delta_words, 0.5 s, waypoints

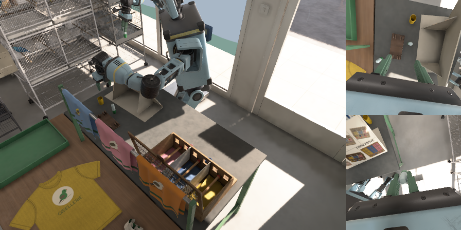R -360 879 1745, -19 96 -18, -67 1 74, 21. L -405 940 1157, -14 98 16, 75 0 66, 61. Base. Camera 1242, 0 72 70, 100 0 0

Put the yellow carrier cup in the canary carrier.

R right 1 near 1 tipaway 0 close 4 L right 1 near 1 tipaway 0 open 1 B522447428
